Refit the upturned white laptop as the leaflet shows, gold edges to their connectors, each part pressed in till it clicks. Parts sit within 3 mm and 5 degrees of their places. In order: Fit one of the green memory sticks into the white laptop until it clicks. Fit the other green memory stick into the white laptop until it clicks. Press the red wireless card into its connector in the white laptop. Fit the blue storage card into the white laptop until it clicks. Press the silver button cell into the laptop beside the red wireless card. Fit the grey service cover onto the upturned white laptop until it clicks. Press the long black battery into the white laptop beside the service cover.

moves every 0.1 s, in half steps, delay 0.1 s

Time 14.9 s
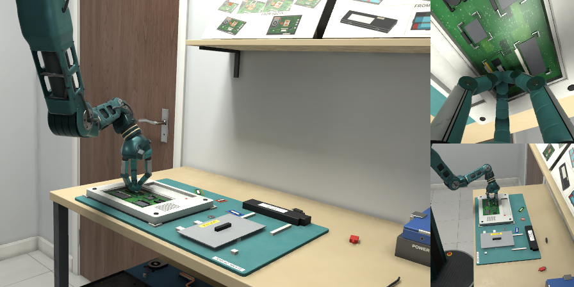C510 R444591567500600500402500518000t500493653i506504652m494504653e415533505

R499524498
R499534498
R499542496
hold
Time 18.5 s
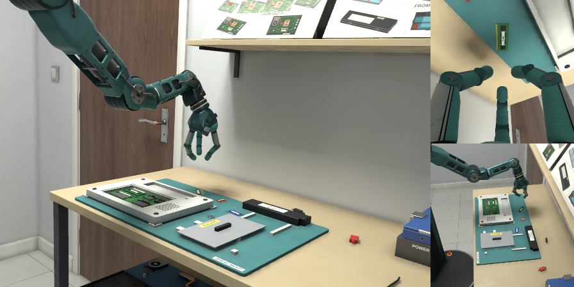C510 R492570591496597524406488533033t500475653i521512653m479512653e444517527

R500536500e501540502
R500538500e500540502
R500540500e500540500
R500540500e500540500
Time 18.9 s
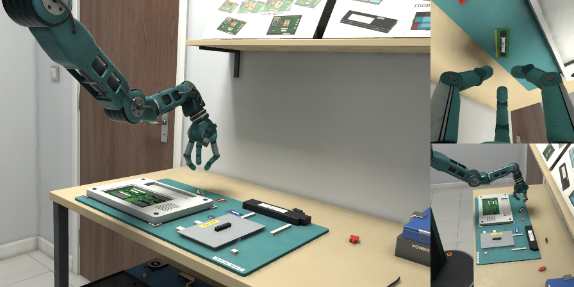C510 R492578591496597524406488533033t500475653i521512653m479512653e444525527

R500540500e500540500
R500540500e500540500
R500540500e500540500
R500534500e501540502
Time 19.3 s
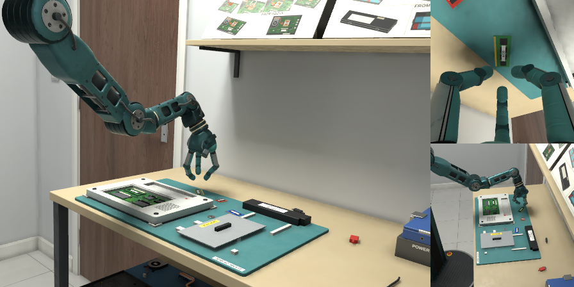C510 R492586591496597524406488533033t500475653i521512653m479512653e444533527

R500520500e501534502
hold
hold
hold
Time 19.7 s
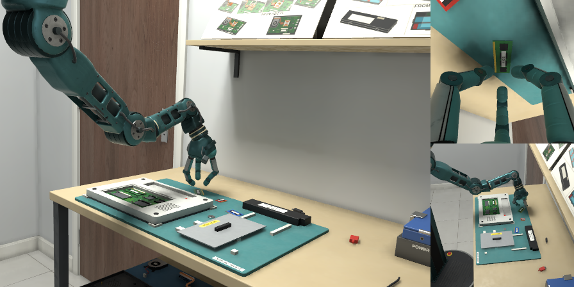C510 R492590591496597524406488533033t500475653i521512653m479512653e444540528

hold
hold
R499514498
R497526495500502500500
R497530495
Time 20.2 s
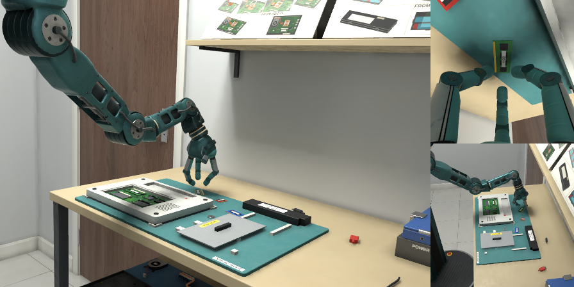C510 R492590591496597524406488533033t500475653i521512653m479512653e444540527

R499524498
R500516500
R502510500
hold
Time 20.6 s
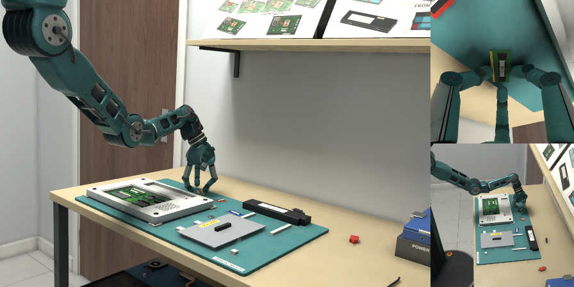C510 R492596591496597524407488534033t500475653i521512653m479512653e443541527

R500504500
hold
Rt500502500i498499500m503498500
Rt500508500i493496500m505497500
Rt500505500i491495500
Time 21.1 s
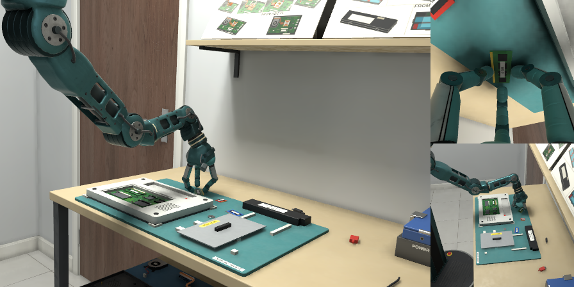C510 R492596591497597524407488534032t500476652i521512652m479512653e443541527

Rt500505500i496497500m505497500
R500504502t500501500i500500499m505497500
Rt500504498i495497497m504498498
Rt500507497i490494495m507496496
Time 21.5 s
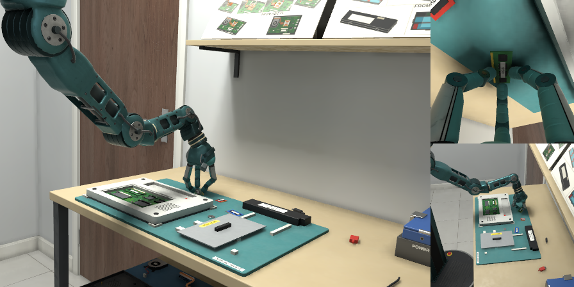C510 R492596590496597524407488534022t500480653i518510653m485509653e443541527

Rt500509496i487492494m508495494
hold
hold
R498484501508500492500m501499500
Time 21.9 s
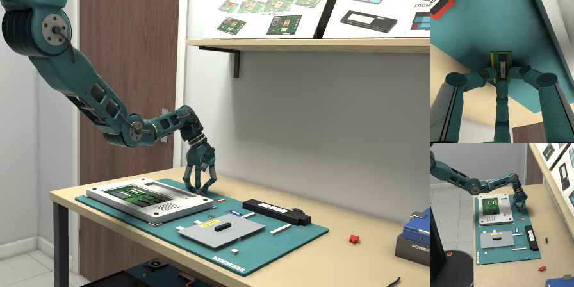C510 R492596591497597524407488534015t500481653i518510653m493504648e443541527

R492462498518500480500
R478452488525498467500
R465452476528496462500
R450454469533492459500
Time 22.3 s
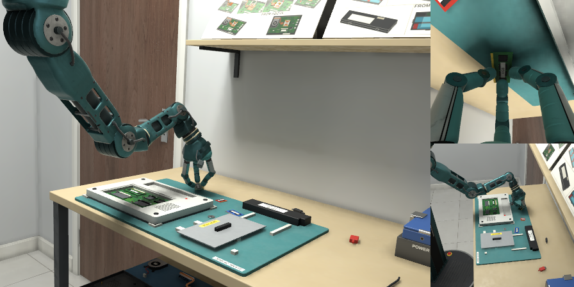C510 R491590590509594534406497533015t500480653i518510653m494503648e437549520

R421462453534486455500
R390472437533480453500
R369482423522472462500
R362490419508466477500
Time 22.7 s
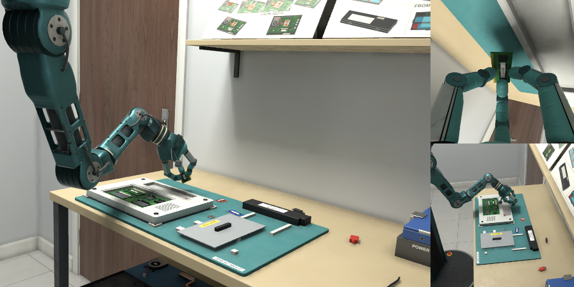C510 R475581582532577556405520526014t500480653i518510653m494503648e419565497

R363500422486460497500
R369508425466454512500
R388520438445452529500
R411532454431452542500
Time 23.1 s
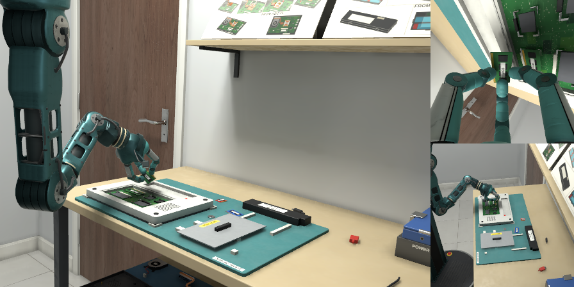C510 R447580565520579558404526498014t500480653i518510653m494503648e410569473

R444536475435462543500
R473536491447476536500
R492522498468490521500
hold
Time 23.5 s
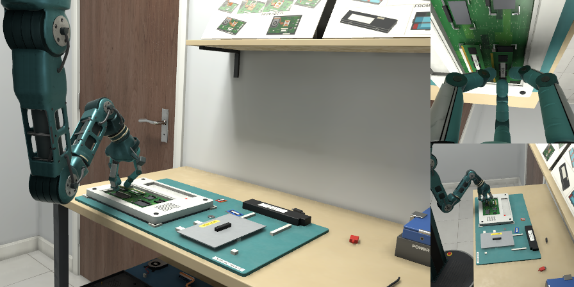C510 R433588558485597521405492469014t500480653i518510653m494503648e413568487

R500500498
R500500500500500500500
hold
hold
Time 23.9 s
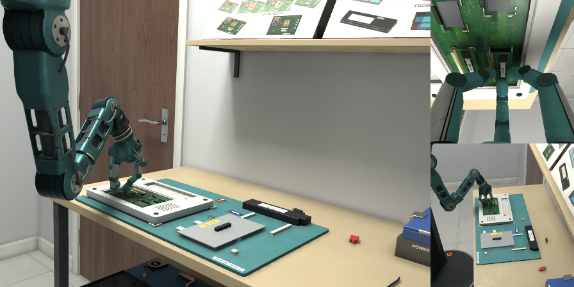C510 R433589557482597515406487468014t500480653i518510653m494503648e414567490

R500502500504498501500
R500502498508498502500
R501504496510498501500
R499504496508498500500
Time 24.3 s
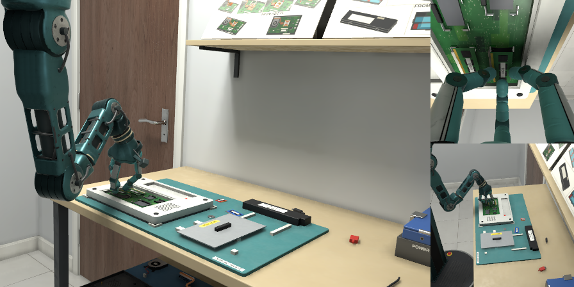C510 R433589558481597518406487467014t500480653i518510653m494503648e414568488

R500506498506500501500
R500508500
R500508500500500500500
R500506500
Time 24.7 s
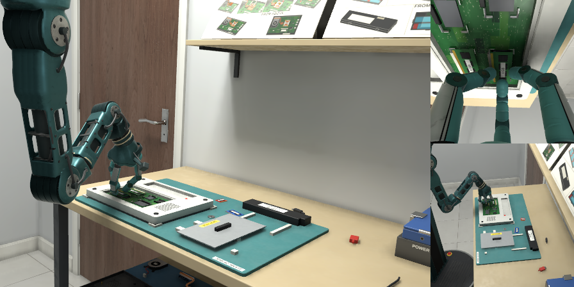C510 R433590557480596522407488466014t500480653i518510653m494503648e413568485

Rt500507497i491495495m497502501
Rt500501499i497499498m490506504
Rt500496500i503502500m486508505
Rt500495500i504502500m488507504
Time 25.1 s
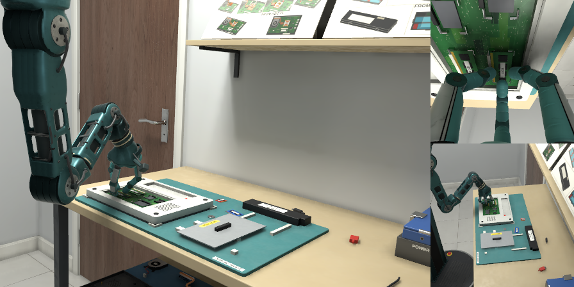C510 R433591557480596522407489466017t500480653i517510653m491505649e413568485

Rt500495500i504502500
Rt500495500
hold
hold
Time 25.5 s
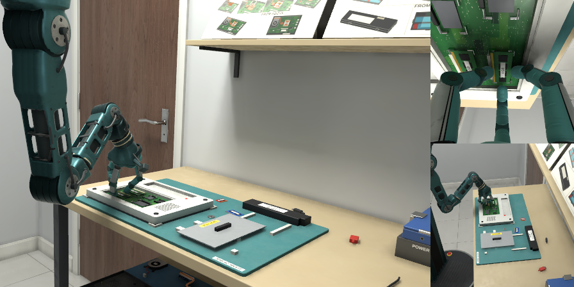C510 R433591557480596522407489466031t500476652i521512652m480512653e413568485

R500494500t500498501
R500490500498500500500t500499501i498499500m502499500
R502492500490500491500t500507501i493496500m505497500
R502498500478500480500t500512500i492495500
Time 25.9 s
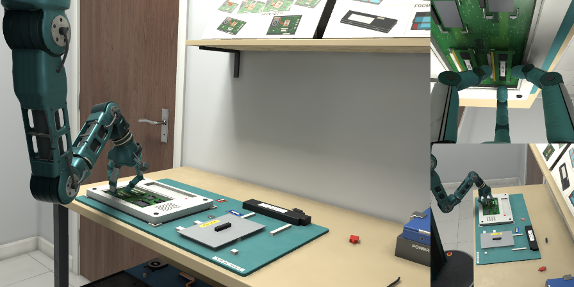C510 R433590557481596521407489466033t500473653i521512652m480512653e413568485

R504500501470500474500t500506500i496498500m505497500
R504500501470500474500t500506500i495497500m505497500
R502502500480500482500t500506500i496497500m505497500
R500506498m505497500
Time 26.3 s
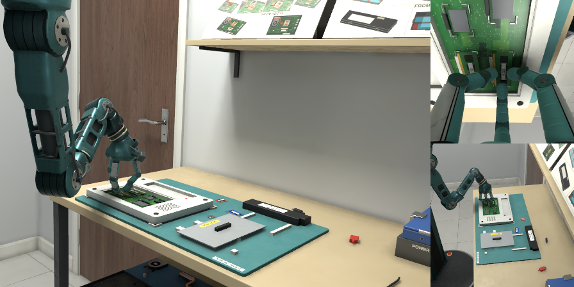C510 R434590557497600503406498467017t500483653i515508653m485508653e412567493

R500506498t500506500i495497500m505497500
R502506499t500506500i495497500m505497500
R502506500t500506500i495497500m505497500
R500506500t500505499i495497499m505497499
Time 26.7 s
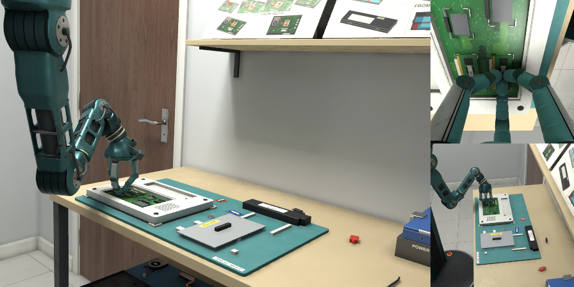C510 R434591557500600500406499467003t500491653i509505653m491505653e412566494

Rt500504498i495497498m505497498
Rt500508496i491495495m510494495
Rt500511494i487492492m514492492
hold
R500508498
R500514498
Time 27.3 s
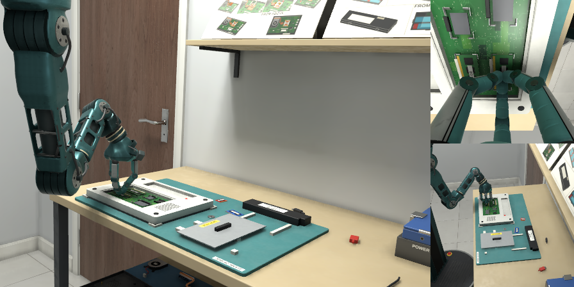C510 R434591557500600500406500467000t500493653i506504653m494504653e412566494

R500524498
R500532498
R500540498
hold
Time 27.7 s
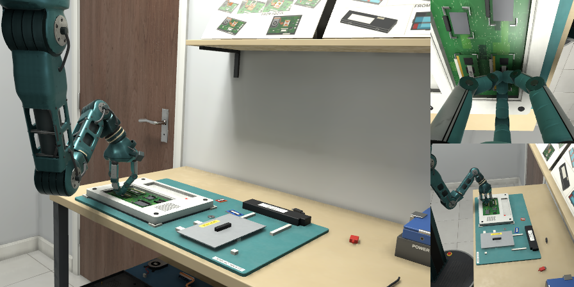C510 R434592557500600502405501467000t500493653i506504653m494504653e412566494

hold
R502526499
R502510499m512493493
R500506498
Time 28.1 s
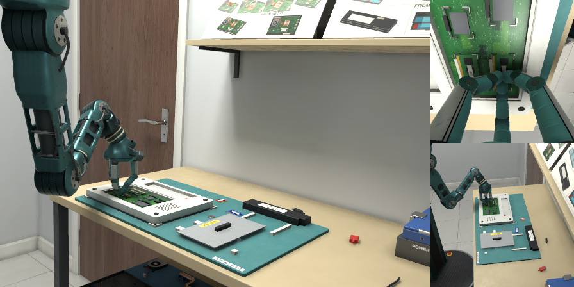C510 R434592557500600501405500467000t500493653i506504652m494504653e412567494

R500506498498500500500
hold
hold
R505488497516504496500
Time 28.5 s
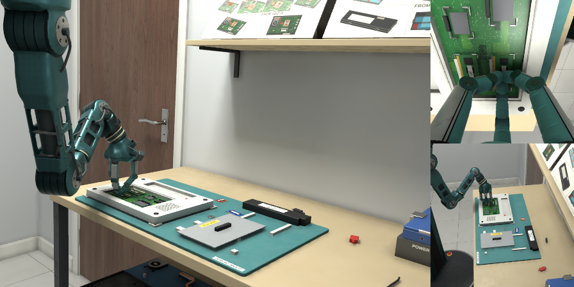C510 R434592557500600500406500467000t500493653i506504653m494504653e412567494

R513470497534514490500i488493493
R539454500559536486500t500504497i494497495m506496495
R569450503578556485500t500493499i505503498m495503498
R607458511584572486500t500485500i513507500m487507500
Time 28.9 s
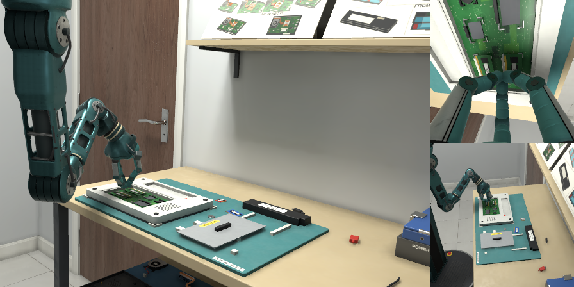C510 R440585558510595529402514487000t500493653i507504652m493504652e411568486

R631472521578580495500t500485501i513507501m487507501
R649488530560582507500
R658498534542578521500
R662502535523576531500
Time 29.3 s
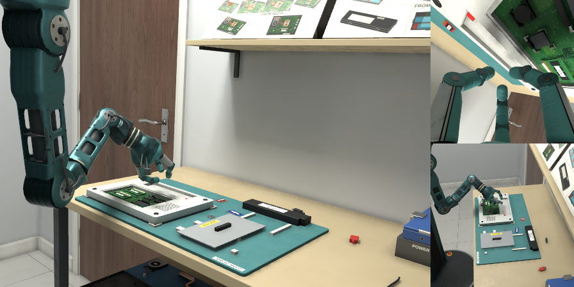C510 R468579563537572558412507547028t500477653i519511653m481511653e412569480

R661504533510572540500
R637508529499562543500
R612514523489552543500
R588518519483542541500
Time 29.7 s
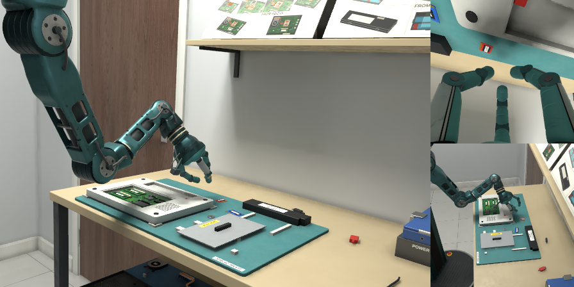C510 R496580568542578546441484579029t500477653i520511653m480511653e430560505

R564520514482534537500
R543524509483526533500
R530526506482522529500
R520526503484514523500
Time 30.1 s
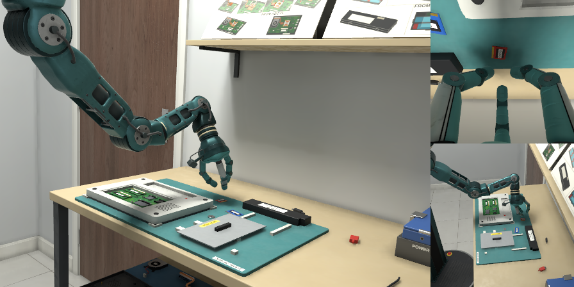C510 R512586571526593525471483594029t500477653i520512653m480511653e449542521

R508526502485508517500
hold
hold
hold
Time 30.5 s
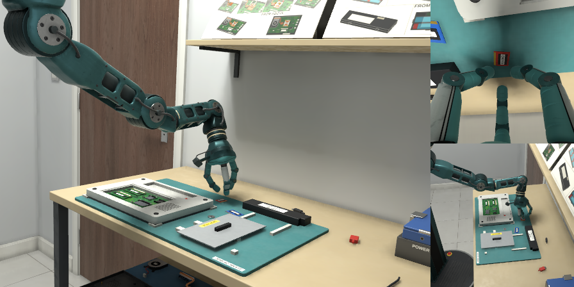C510 R513590571518597516478488597029t500477653i520512653m480511653e457528529

hold
R499514498500506500500
R499526498500512500500
R499526498500510500500
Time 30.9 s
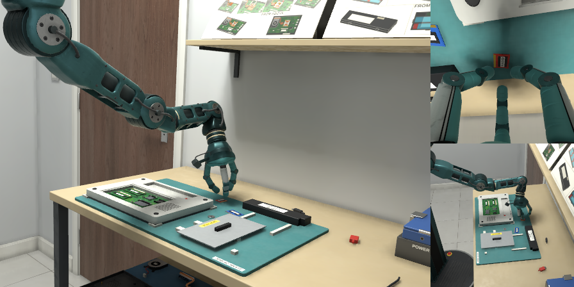C510 R513592571518597516481488597029t500477653i520512653m480511653e457528529

R500520500
R498516500
R500510500
R500506500
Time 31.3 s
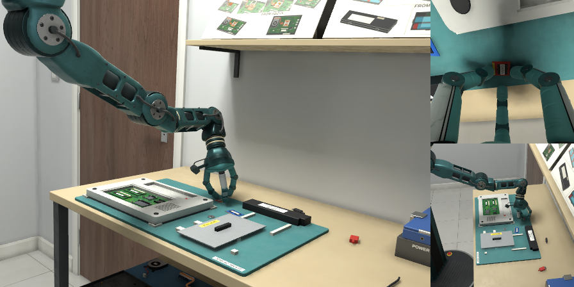C510 R513596571519597515484488598029t500477653i520512653m480511653e457526529

hold
hold
Rt500503500i497498500m503498500
Rt500506500i495497500m505497500
hold
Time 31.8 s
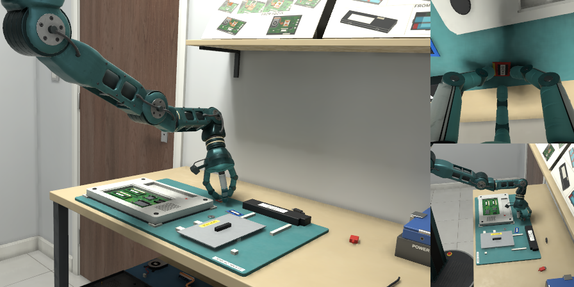C510 R513596571519597515484488598028t500478653i520511653m481511653e458525530

Rt500506500i495497500m505497500
Rt500506499i499500499m505497499
Rt500504498i495497497m504497497
Rt500507496i491495495m507496495
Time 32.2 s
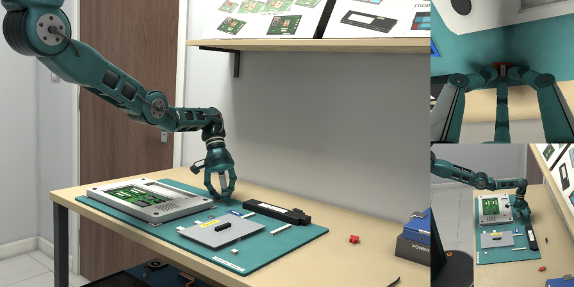C510 R513596571519597515484488598018t500482653i516510653m487508653e458526530

Rt500508495i487492493m509495494
Rm506496497
hold
hold
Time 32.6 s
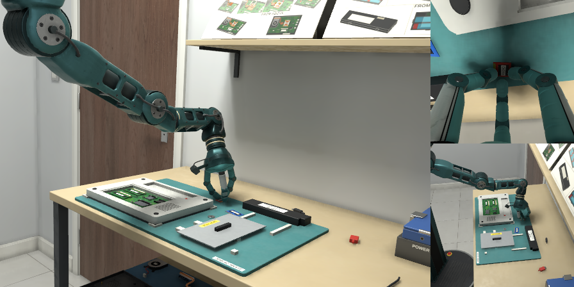C510 R513596571519597515483488598012t500483652i517510653m495503647e458526530

R500488500505500497500
R498474500511498490500
R493466496513490483500
R485464494514484477500
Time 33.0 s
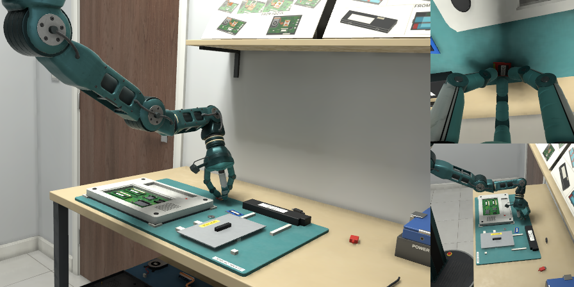C510 R513593571522596518483485597011t500482652i517510653m496502647e455532527

R479464493515478473500
R466464489514470469500
R452466486514462462500
R433470479509452455500
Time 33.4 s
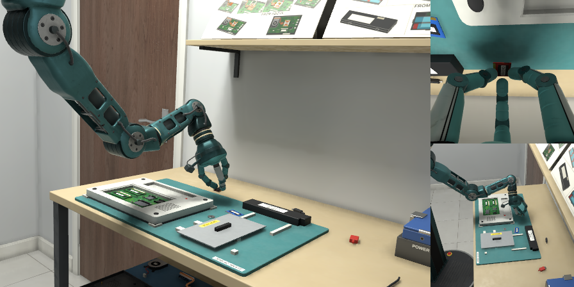C510 R510587570533589531468480593011t500482652i517510653m496502647e444549517

R402478471501436447500
R373486463490422442500
R358492459474412448500
R359498462459406460500
